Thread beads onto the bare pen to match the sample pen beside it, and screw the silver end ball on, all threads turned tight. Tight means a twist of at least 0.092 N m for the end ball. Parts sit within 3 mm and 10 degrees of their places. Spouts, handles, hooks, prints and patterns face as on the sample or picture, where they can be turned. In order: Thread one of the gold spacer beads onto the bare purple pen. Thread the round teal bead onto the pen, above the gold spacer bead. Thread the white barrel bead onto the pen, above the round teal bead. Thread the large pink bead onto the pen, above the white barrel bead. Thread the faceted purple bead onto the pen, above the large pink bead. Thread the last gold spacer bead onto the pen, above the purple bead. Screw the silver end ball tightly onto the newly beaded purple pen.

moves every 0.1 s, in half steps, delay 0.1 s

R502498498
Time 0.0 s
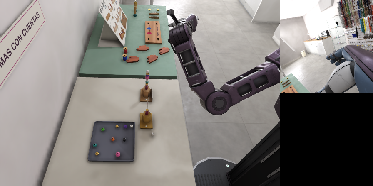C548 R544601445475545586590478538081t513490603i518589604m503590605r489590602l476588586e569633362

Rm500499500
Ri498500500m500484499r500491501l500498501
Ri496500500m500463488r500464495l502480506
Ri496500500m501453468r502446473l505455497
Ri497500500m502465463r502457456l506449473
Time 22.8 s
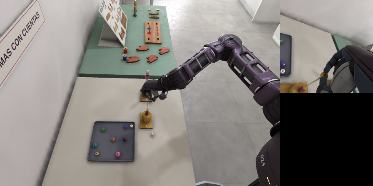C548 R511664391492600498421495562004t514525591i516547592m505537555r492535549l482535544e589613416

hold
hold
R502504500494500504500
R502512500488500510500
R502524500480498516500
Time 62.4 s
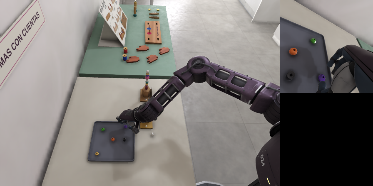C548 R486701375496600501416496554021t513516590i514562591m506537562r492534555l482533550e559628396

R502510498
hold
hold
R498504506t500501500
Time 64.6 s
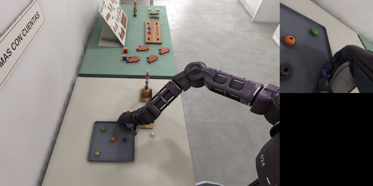C548 R485708380496600503417495555007t514524591i515551592m505537562r492534555l482533550e558632395

Rt500501499i500498499
Rt501502498i501497497m500500497r500500498l501500498
hold
Rt501504499i501496499r500500498
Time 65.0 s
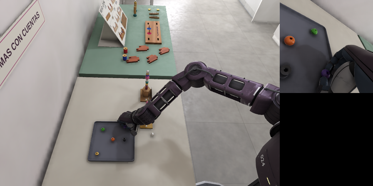C548 R485708380496600503417495555006t515525590i515551591m505537560r492534554l482533548e558632395

R502496498t500503499m500500497r500500498l500500498
Rr500500498
R502490498i500495498m500500497r500500498l500500498
R502482498
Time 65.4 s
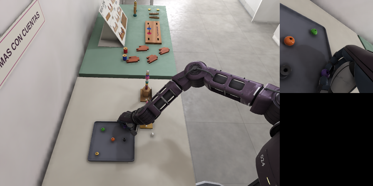C548 R485707380496600503417495555006t515525590i515550592m505537557r492534551l482533546e559631395

R506464498m500500498r500501498l500501499
R510440502500498502500
R518418506500496502500
R528406508500496500500
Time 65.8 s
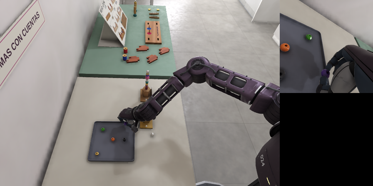C548 R487697381495600503416494554006t515525590i515550592m506537555r492535550l482534545e562625399

R536398511500496498500
R542398515500494498500
R546398517500494500500
R548400519500496500500e557454535
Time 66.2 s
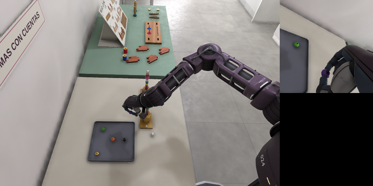C548 R494676384495600503414495551006t515525590i515550592m506537555r492535550l482534545e572615407

R552404519500496500500e560456531
R558412521500496498500
R564440523500494498500
R566478527
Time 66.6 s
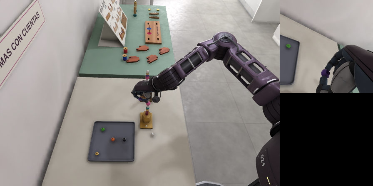C548 R506660388495600502413495548006t515525590i515550592m506537555r492535550l482534545e585609414

R558508523
R540518515500498500500
R520514504
R508506500
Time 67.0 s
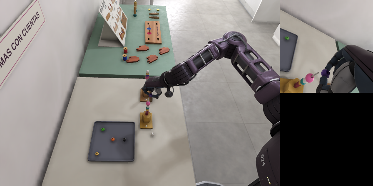C548 R514662392495600502412494547006t515525590i515550592m506537555r492535550l482534545e594611417

hold
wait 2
R498500496
R494500496
R492500494
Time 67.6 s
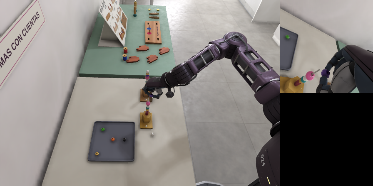C548 R514662392495600502412495547006t515525590i515550592m506537555r492535550l482534545e593612417

R490500494
R490502494
R490504494
R494504496
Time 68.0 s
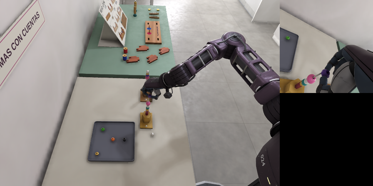C548 R512663391495600502412495547006t515525590i515550592m506537555r492535550l482534545e591611416

R498506496
R500506498
R502506498
R500504498
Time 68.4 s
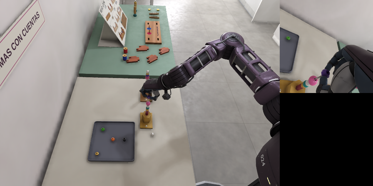C548 R511664391495600502412495547006t515525590i515550592m506537555r492535550l482534545e591612416

R500506498
R500506498
R502508498
R502510498t499503499i501495497r500501499l500501499
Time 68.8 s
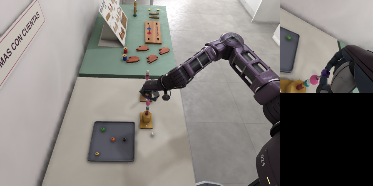C548 R511665391495600502412495547006t515525590i515550592m506537555r492535550l482534545e590612416

R502512498
R500512498
R500510496
R500510496
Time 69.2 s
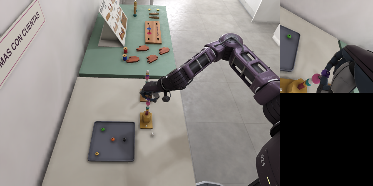C548 R511668391495600502412495547006t514525591i515550591m506537555r492536549l482535544e590613416

R502510498
R502510498
R502510498
R500508498
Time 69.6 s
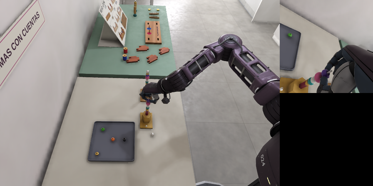C548 R512670391495600502412495547006t514525591i515550591m506537555r492536549l482535544e590614416

hold
hold
hold
Rt500502499i500498499
Rt500500499i500499500
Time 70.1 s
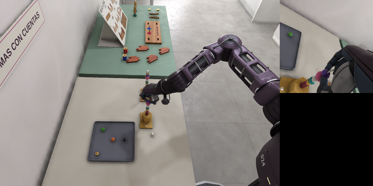C548 R511671391495600502412495547006t514525590i515550591m506537555r492536549l482535544e590614416

Rt500498500i500502500
Rt500495501i500504500
Rt499491501i499510499m500500502r500500501l500500501
Ri499509500m500500504r500500503l500499503
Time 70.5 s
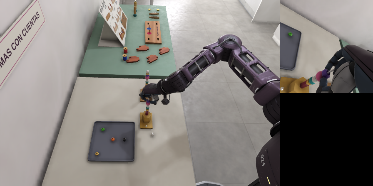C548 R511671391495600502412495547014t514520591i515555591m506537556r492536549l482535544e590614416

Rt500498499m500500505r500498505
Rm500500504l501498503
Rm500500503r500499503l501499502
Rl501499502
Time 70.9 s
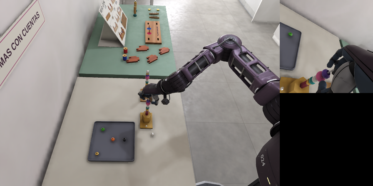C548 R511671391495600502412495547019t514518590i514561591m505537561r492534554l482533548e590614416

R502492498r500500501
R502482498498500500500m500500501r500500501l500500501
R498466496496502502500l500500501
R490450490492504504500
R472464474488506506500
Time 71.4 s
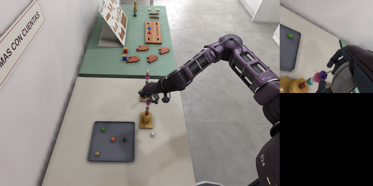C548 R511667391494600500412495548019t514518590i514561591m505537562r492534555l482533550e590613416

R449504453486506508500e450490479
R431540437484506508500
R425554431484506508500
R427558431482506508500
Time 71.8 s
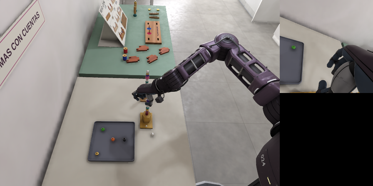C548 R500668381490599490415496552019t514518590i514561591m505537562r492534555l482533550e578613411

R427556433482506508500
R429556433482506508500
R427556431484506510500
R429558431484506510500
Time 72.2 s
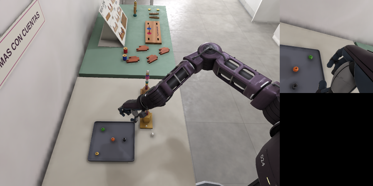C548 R485679368485597479417499556019t514518590i514561591m505537562r492534555l482533550e563620401

R429558431484508510500
R429556433484508510500
R429556433484506508500
R433554437484506508500
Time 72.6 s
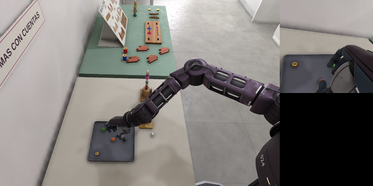C548 R470691354478593469420501560019t514518590i514561591m505537562r492534555l482533550e552630387

R441548443486506508500
R455536455488504508500
R469524468492504506500
R484512484
